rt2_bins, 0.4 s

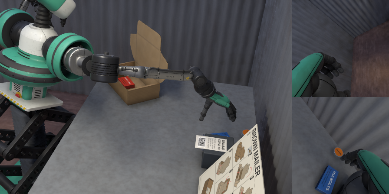R 346 -754 896, 1 0 -100, 80 -60 0, 96, tips 15 -12 123, 21 106 124, 4 106 126, -13 107 121, -27 101 104. L 432 358 933, 20 9 -97, -85 50 -13, 40, tips 15 -19 125, 21 -75 125, 4 -74 125, -12 -75 121, -28 -77 109. Base. Camera -767 -1324 1727, 65 55 -53, 66 -75 4

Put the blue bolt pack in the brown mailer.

0 135 119 110 128 128 128 0 128 128 128 128 128 128 128 128 128 128 128 128 128 128 128 128 128 128 128 128 128 148 128 128 128 128 128 128 128 128 128 128 128 128 128 128 128 128 128 128
